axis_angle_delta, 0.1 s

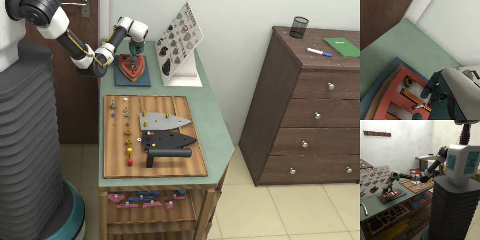R 563 -310 46, -3 -2 -100, 92 40 -4, 15, tips 17 26 106, 17 68 108, 6 44 74, -10 41 66, -21 39 59. Base. Camera -1000 -847 979, 78 13 -61, 26 -96 13

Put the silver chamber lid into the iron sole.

position: -0.1 -0.2 4.5; rotation: 0.67 -0.74 0.00 1.1; thumb: 0.0 0.0 0.0; index: 0.0 0.0 0.0; middle: 0.0 0.0 0.0; ring: 0.0 0.0 0.0; little: 0.1 -0.1 -0.1
base: 0.0 0.0 0.0
